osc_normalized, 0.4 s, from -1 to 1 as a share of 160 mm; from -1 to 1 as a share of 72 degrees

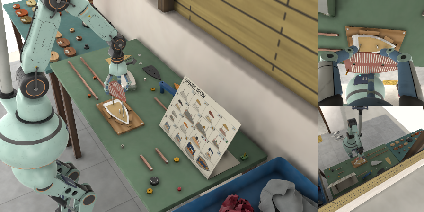R 359 -59 154, -2 -2 -100, -53 -85 2, 78, tips 0 -44 146, 26 18 147, -57 33 148. Base. Camera -374 -1370 1246, 46 62 -63, 80 -60 0

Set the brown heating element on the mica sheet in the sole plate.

[0.001, 0.001, -0.052, 0.000, 0.000, 0.000, 0.11, 0.000, 0.000, 0.000, 0.000, 0.000, 0.000, 0.000, 0.000, 0.000, 0.000, 0.000, 0.000]
